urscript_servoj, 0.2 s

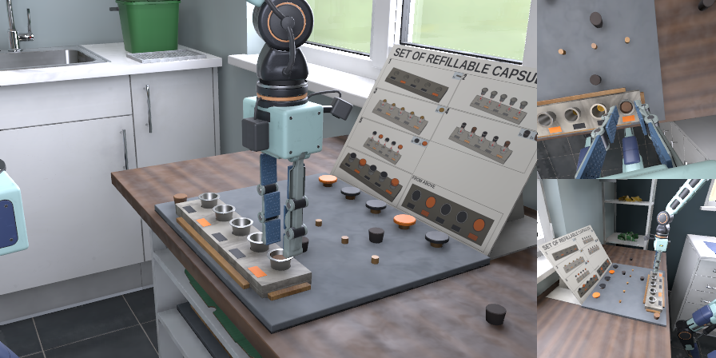R joints 30 28 2 119 -1 33 -27, 401 -198 79, 0 0 -100, -1 -100 0, 37. Torso joints 353. Camera -34 -797 424, 53 77 -34, 82 -57 0
servoj([0.5171, 0.4813, 0.0299, 2.0746, -0.0233, 0.5822, -0.4645])
rq_move(187)
set_torso([0.353])

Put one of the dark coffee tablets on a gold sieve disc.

servoj([0.5442, 0.4956, 0.0301, 1.9796, -0.0207, 0.6643, -0.4947])
rq_move(182)
